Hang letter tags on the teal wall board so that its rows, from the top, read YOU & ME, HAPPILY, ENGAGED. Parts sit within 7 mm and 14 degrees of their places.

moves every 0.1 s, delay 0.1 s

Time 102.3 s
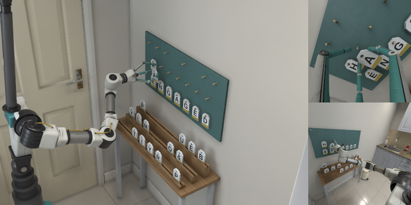C532 R505772789584501554499600500060t500465700i532518700m468518700e438814670

R511489506i489498498m511498498
hold
Ri488498498
Rm512498498
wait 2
Ri487498498m513498498
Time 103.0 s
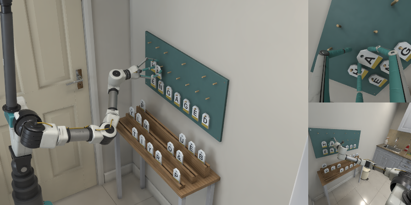C532 R508770790584501554499600500059t500465700i532518700m468518700e438811671

hold
R497499501
Ri486498498m514497498
Ri486498497
hold
Ri485498497
Rm515497498
R501498501t500496500i489500498m512499498
R504499503m511500498
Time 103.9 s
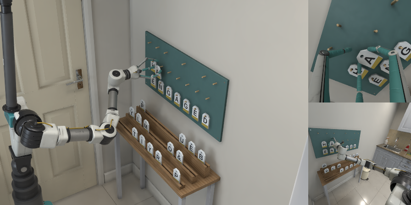C532 R508770790584501554499600500059t500465700i532518699m468518700e438811672

R508499505i489501498
R511499508i489500498
R512499508i490499498
R510499508
R507500505m510499498
